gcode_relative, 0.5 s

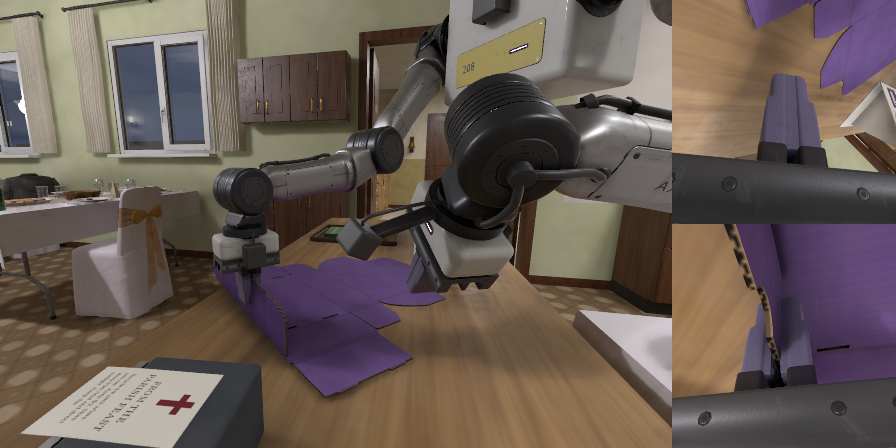R 576 0 48, 0 0 -100, -97 -23 0, 3. L 405 247 137, -9 -57 -82, -13 -81 57, 0. Base. Camera 614 524 262, -34 -92 -18, -94 35 0

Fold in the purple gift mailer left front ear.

T1 G91 G1 X-59.2 Y40.7 Z-0.2 A-0.1 B0.0 C31.5 S0.0
